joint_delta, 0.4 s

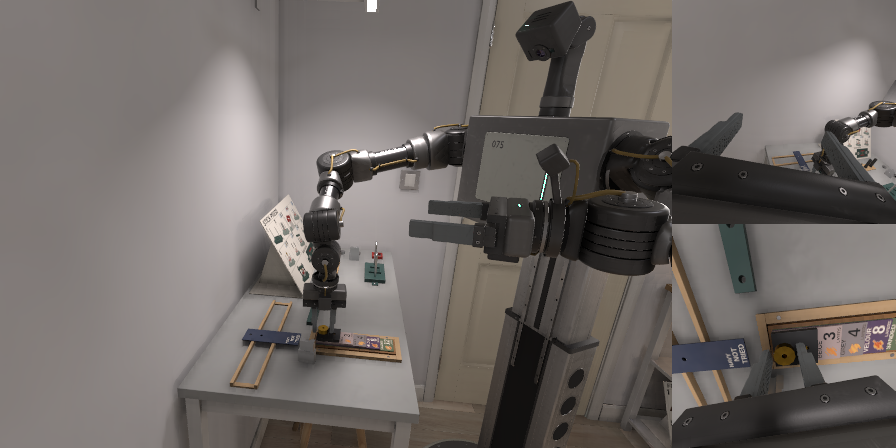R joints 77 22 -110 86 -65 -10 84, 512 -185 53, 0 0 -100, -94 34 0, 34. L joints 29 42 3 135 -59 -13 -94, 519 207 471, 68 -73 -7, -73 -68 1, 110. Torso joints 896. Base. Camera 813 582 593, -37 -88 -29, -93 37 5

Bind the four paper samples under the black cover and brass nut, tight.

R547481408516570537039500 L501501500500500500502500 T499
